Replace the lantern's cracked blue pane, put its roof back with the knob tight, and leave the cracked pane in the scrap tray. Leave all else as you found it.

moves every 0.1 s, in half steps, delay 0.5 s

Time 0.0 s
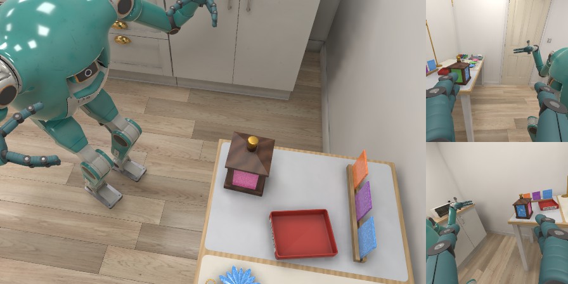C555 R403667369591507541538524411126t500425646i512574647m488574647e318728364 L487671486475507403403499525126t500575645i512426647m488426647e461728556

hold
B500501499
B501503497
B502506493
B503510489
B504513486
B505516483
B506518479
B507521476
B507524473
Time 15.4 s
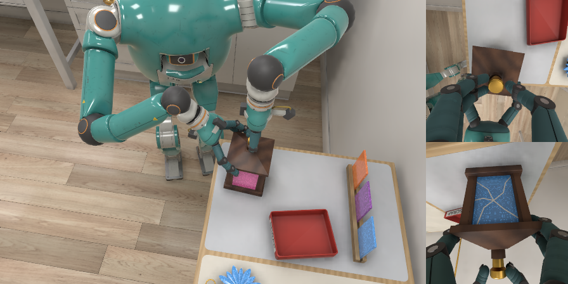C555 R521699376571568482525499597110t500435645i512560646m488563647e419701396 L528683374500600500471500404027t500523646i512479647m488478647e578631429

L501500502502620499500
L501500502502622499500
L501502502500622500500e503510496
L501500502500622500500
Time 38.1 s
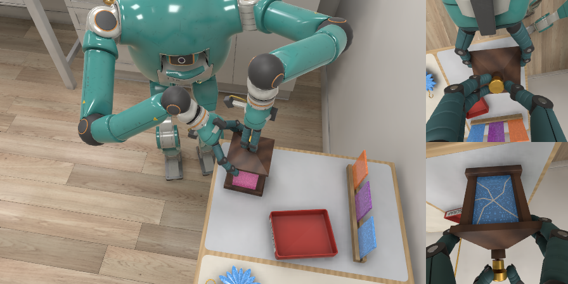C555 R521699376571568482525499597110t500435645i512560646m488563647e419701396 L528682375500600500533500594021t500520646i512483647m488482647e580642425

L499496498500380500500t500489496i500509497m500509497
L499496498500380500500t500487495i500510496m500510496e497484506
L499494498498380501500t500485494i500511496m500511496
L500494500498380501500i500512496m500512496
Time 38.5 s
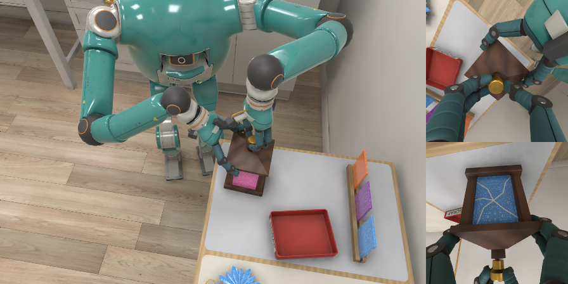C555 R521699376571568482525499597110t500435645i512560646m488563647e419701396 L528682375500600501440500580018t500518645i512484646m488483646e579639426

L499494498500380500500e495480507
L499494498500380500500
L500494500498380501500
L501498502500380500500
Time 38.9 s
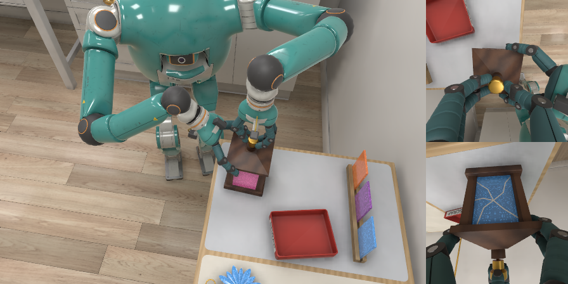C555 R521699376571568482525499597110t500435645i512560646m488563647e419701396 L527682374500600501401500516018t500519645i512484647m488483647e578637427

L502500499500380500500e495482507
L502502499500380500500
L500500500500382500500
L500500500500382500500e493480508
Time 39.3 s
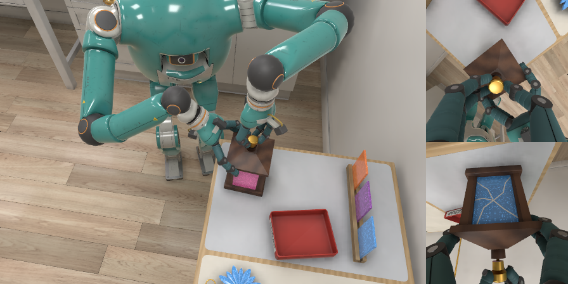C555 R521699376571568482525499597110t500435645i512560646m488563647e419701396 L527681374500600500433500426018t500518645i512484647m488483647e578632429

L500500500498380501500
L501500502498380501500
L501500502500380500500
L501498502500380500500e491480509
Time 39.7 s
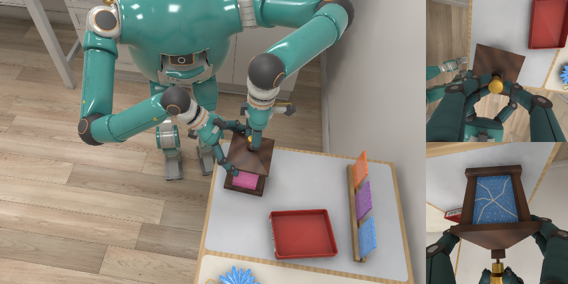C555 R521699376571568482525499597110t500435645i512560646m488563647e419701396 L528681374500600500504500400018t500518645i512484647m488483647e577630430

L501498502498382501500
L501498502498382501500
L500498500501388502500e487478509
L500496500501428502500
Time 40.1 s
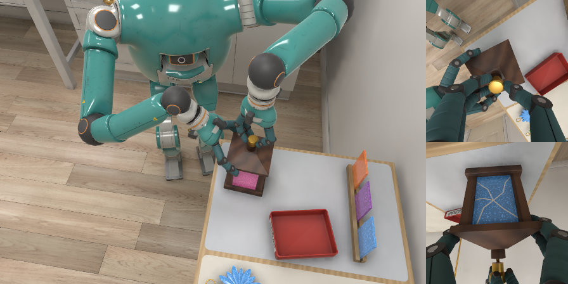C555 R521699376571568482525499597110t500435645i512560646m488563647e419701396 L528681374500600500586500448018t500518645i512484647m488483647e576625432

L500494500500474500500
Lt500487495i500510497m500510496
Lt500490496i500508497m500509496
hold
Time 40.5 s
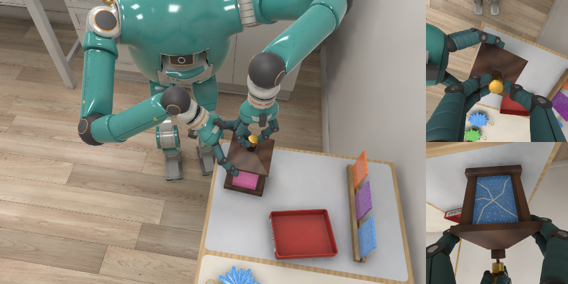C555 R521699376571568482525499597110t500435645i512560646m488563647e419701396 L528681375500600500598500522018t500518645i512484647m488483647e574622433

hold
L503484501500514500500m500508497
L511472499500526500500
L543488495500528500500
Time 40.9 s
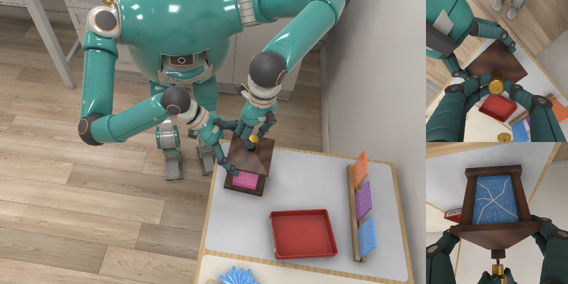C555 R521699376571569482525499597110t500435645i512560646m488563647e419701396 L528681374500600501586500552018t500518645i512484647m488483647e573620434

L577520490500526500500t500488496m500509497
L592546488500522500500t500487495i500510497m500510497
L587560489500518500500t500485494i500511496m500511496
L578570489499516498500m500512496
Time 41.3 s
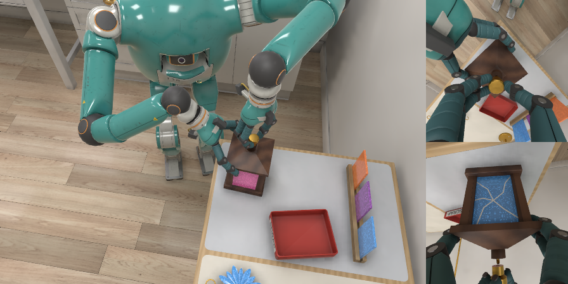C555 R521699376571568482525499597110t500435645i512560646m488563647e419701396 L528678374500600501589500545019t500519645i512484647m488483646e573619435

L572578490499516498500
L566586491500516500500
L561588491500516500500e526536502
L553588493499514498500e521534500
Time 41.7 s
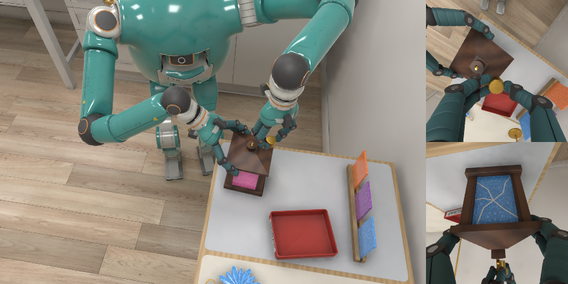C555 R521699376571569482525499597110t500435645i512560646m488563647e419701396 L544684372500600501596500529018t500519645i512484647m488483646e583626437

R500498500 L546588493499514498500e517536498
R500484500 L529586495e510534492
R500466500 L514576497500504500500
R500450500 L504552500
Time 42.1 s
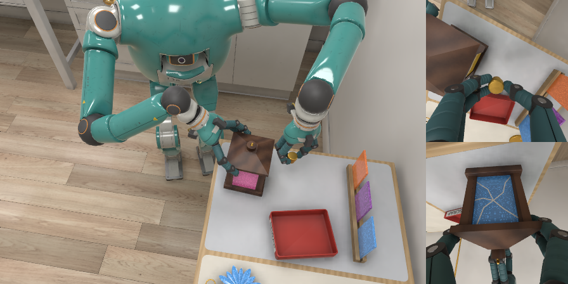C555 R521699376571568482525499597110t500435645i512560646m488563647e419701396 L559701370500600501599500517018t500518645i512484647m488483646e590634438

R500440500 L500528500
R500434500 L500510500
R497432495
R490446465
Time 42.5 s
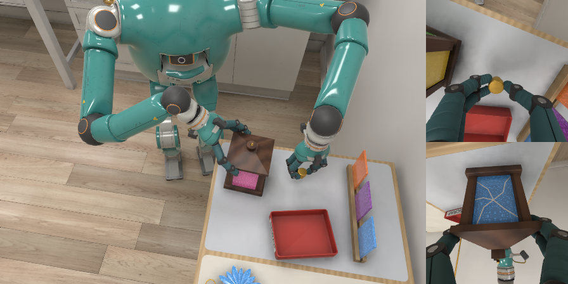C555 R521697376571569482525499597110t500435645i512560646m488563647e420698395 L567720369500600500600500509018t500518645i512484647m488483646e592642436

R483466432
R477488408
R474502398t500532502i500476503
R472508395
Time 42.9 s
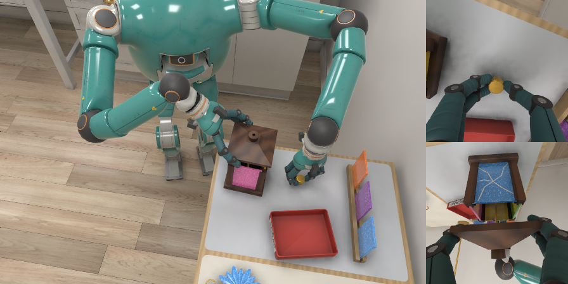C555 R521686376571568482525500597110t500435645i512560646m488563647e422692393 L567725369500600500600500509018t500518645i512484647m488483646e592643435

R472508395
R474508394
R475508400
R480508422
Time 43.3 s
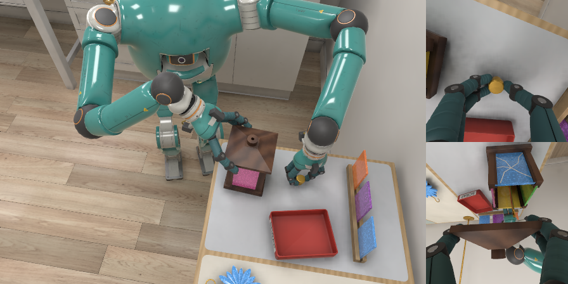C555 R517678361571569482525500597110t500435645i512560646m488563647e421684391 L568725369500600500600500509018t500518645i512484647m488483646e592643436

R485504447
R493502474
R498500492
hold
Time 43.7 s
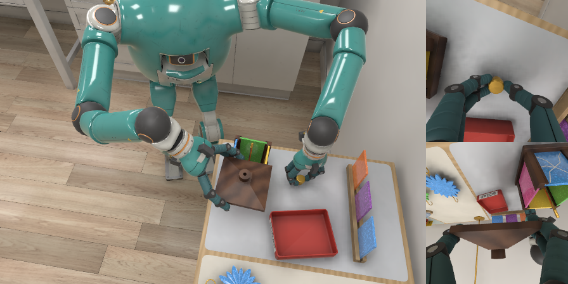C555 R512679341571568482525500597110t500435645i512560646m488563647e423681390 L567725369500600500600500509018t500518645i512484647m488483646e592643436

hold
Lt500489496i500508497m500509497
Lt500496499i500503499m500503499
Lt500501500i500499500m500499500
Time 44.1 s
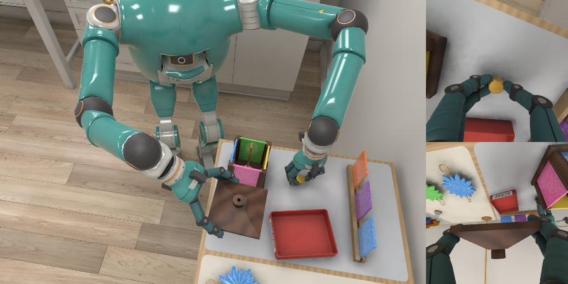C555 R508680328571568481525500597110t500435645i512560646m488563647e426676390 L567725369500600500600500509018t500518645i512484647m488483646e592643436

L500498500t500502500i500498500m500498500
L498482501t500503500i500497500m500497500
L497458504498500501500t500503500i500497500m500497500
R500498500500498500500 L489430517492504502500i500497500
L480412534485510501500i500497500
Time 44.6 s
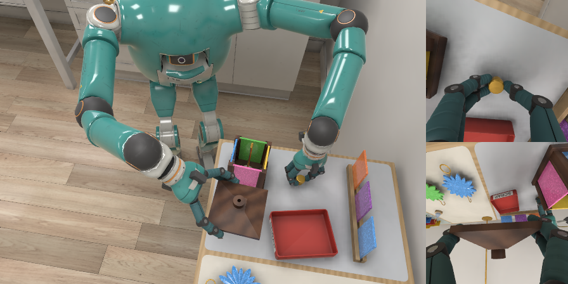C555 R508681328571568481526500597110t500435645i512560646m488563647e426676390 L567725369500600500600500509019t500519645i512483647m488482646e592643436

R501498502 L473404547480514504500m500499500
L469404551478514505500
L464408554477514504500
L452414554475516505500
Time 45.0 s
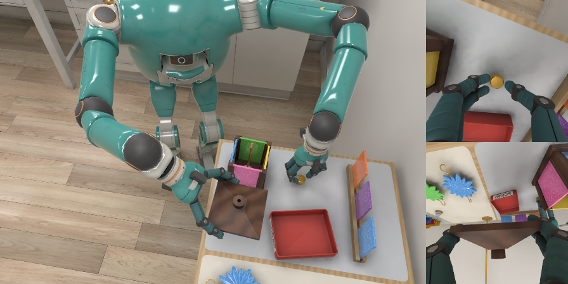C555 R508681328571568481526500597110t500435645i512560646m488563647e426676390 L567719369500600499600500509026t500523646i512480647m488479646e593642437

L433434553475516505500
L417456548474516503500e514506526
L399476533473516501500e501502497
R500500500 L391494514474514503500e483488473
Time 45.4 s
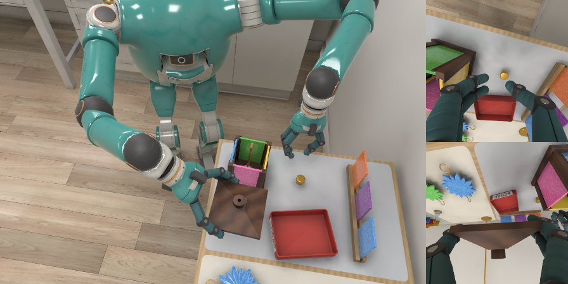C555 R509681328571568482525500597110t500435645i512560646m488563647e426676390 L561699379496599483600504499028t500523646i512478647m488478647e600635451

L389502493476514502500e466478450
L397506479477514499500e456478440
L422522479482510501500e461490446
L452536483489506501500e476502461
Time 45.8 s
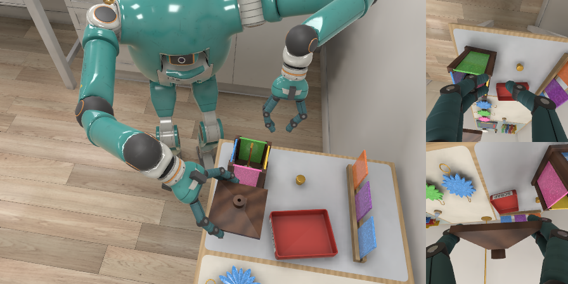C555 R509681328571568482525500597110t500435645i512560646m488563647e426676390 L543686390491592463599503484028t500523646i512478647m488478647e604633461

L479534491494504501500
L495522498
hold
hold
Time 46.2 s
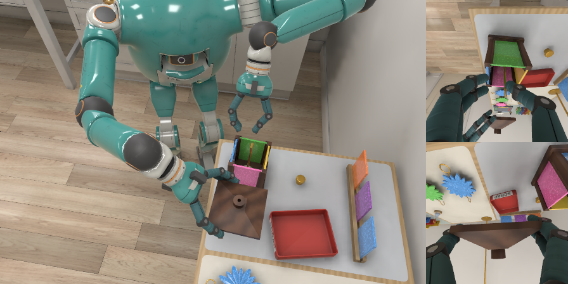C555 R508681328571568482525500597110t500435645i512560646m488563647e426676390 L522687387487585449597500475029t500523646i512478647m488478647e596629450

L502500499
hold
hold
hold
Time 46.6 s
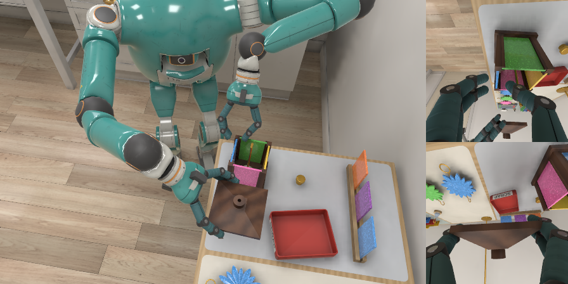C555 R509681328571568482525500597110t500435645i512560646m488563647e426676390 L519692386485583447596500474029t500523646i512478647m488478647e595630447

L499510494502500499500t500495500i500506500m500505500
L496524489
L495534482t500495500m500505500
L496538480t500495500i500506500m500505500
L496534480t500495500i500506500m500505500
L496526484t500495500i500506500m500505500
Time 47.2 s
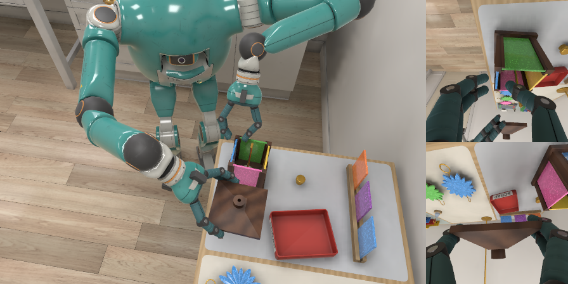C555 R509681328571568482525500597110t500435645i512560646m488563647e426676390 L519693385486584447596500474027t500523646i512478647m488479647e595631446

L498512492t500495500i500506500m500505500
L499504498t500495500i500506500m500505500
Lt500495500i500506500m500505500
L500500500t500495500i500506499m500505500
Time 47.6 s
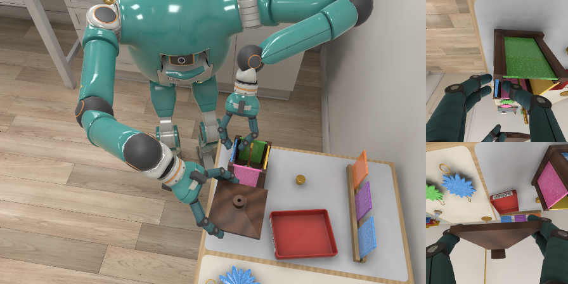C555 R509681328571568482525500597110t500435645i512560646m488563647e426676390 L518701381486584448596500474014t500516646i512486647m488485647e593634441

Lt500500499i500501499m500505500
Lt500493497i500507497m500505498
Lt500482490i500516492m500513493
Lt500472483i500524487m500520488
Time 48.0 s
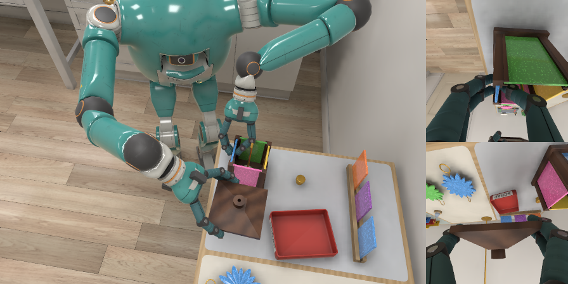C555 R509681328571568482525500597110t500435645i512560646m488563647e426676390 L517702380486584448596500474003t500511646i512491648m488490647e592635440

L500498500t500470481i500525486m500522487
L500486500e497490504
L500470500e496480509
L500448500
L500428500t500472482
L501414502500498500500
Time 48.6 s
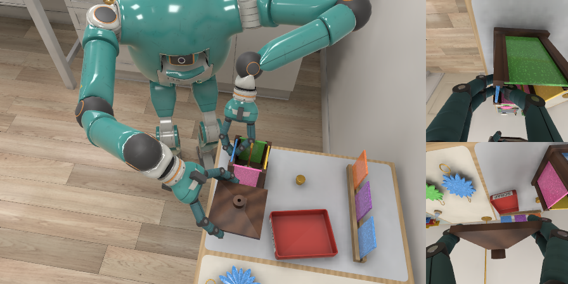C555 R509681328571568482525500597110t500435645i512560646m488563647e426676390 L517702380486584448596500474000t500509645i512493647m488493646e592635440

L501408502
L500408500
L500408500
L500406500501500502500e495486507
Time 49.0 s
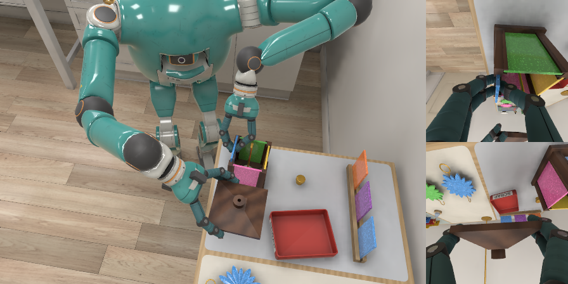C555 R509681328571568482525500597110t500435645i512560646m488563647e426676390 L517694380486584448596500473000t500509645i512493647m488493646e592630443

L505408497499498507500e501500502
L536432482500494516500e524518514
L571460468499490523500
L593482458498490526500
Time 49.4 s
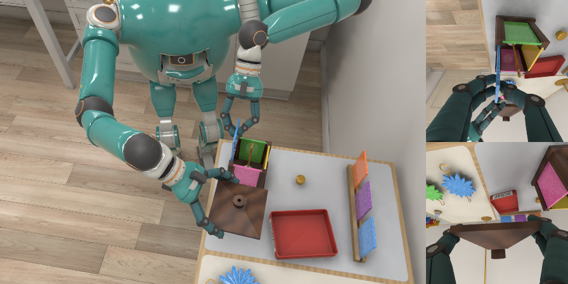C555 R509681328571568482525500597110t500435645i512560646m488563647e426676390 L517675380486584448597500474000t500509645i512493647m488493646e592625447

L598494453498490526500
L597504452498490526500
L593514449499490528500
L587528446499490528500
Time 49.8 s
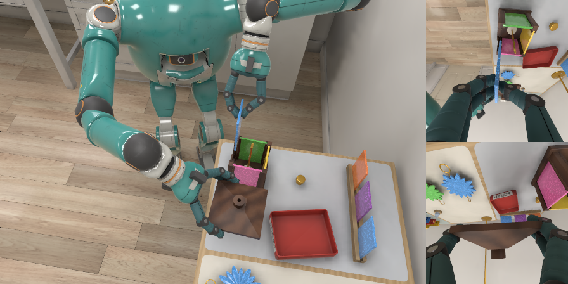C555 R508680328571568482525500597110t500435645i512560646m488563647e426676390 L520659379482583447597506476000t500508644i512493647m488493646e593626448

L577544442501492527500
L561560441502492529500
L549574439504492528500e503530485
L538582440503494526500
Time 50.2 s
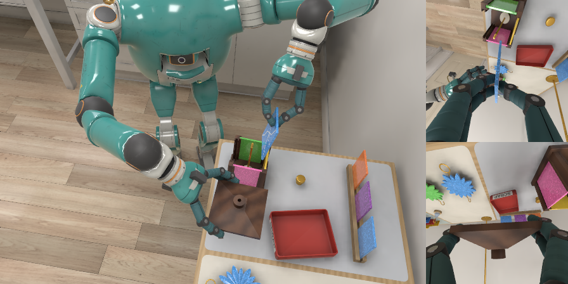C555 R509681328571568482525500597110t500435645i512560646m488563647e426676390 L542657367469577445595527484000t500508644i512493647m488493646e604636457

L530584442503494526500
L528586443505492525500
L528586443505494525500
L526584444502494524500
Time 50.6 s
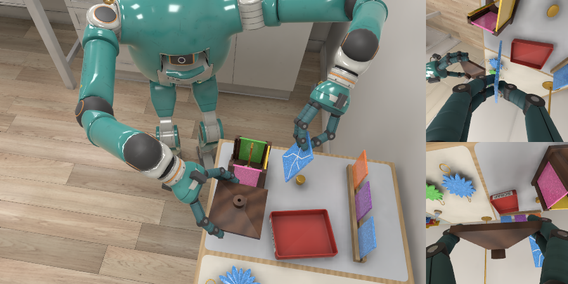C555 R509681328571568482525500597110t500435645i512560646m488563647e426676390 L556665356458571444589545489000t500508644i512493647m488493646e606642457

L524580448504494523500
L519564460503494519500
L514544472501496513500
L507524484499498507500
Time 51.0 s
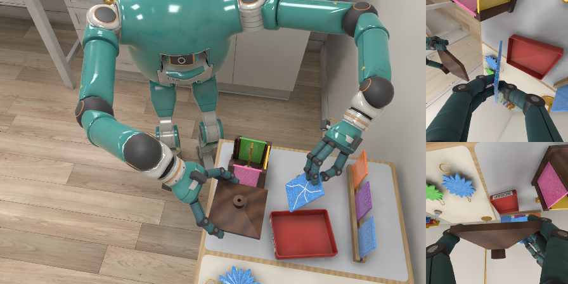C555 R509681328571568482525500597110t500435645i512560646m488563647e426676390 L563683343447564444579562496000t500508644i512493647m488493646e606651450

L502512492
hold
hold
hold
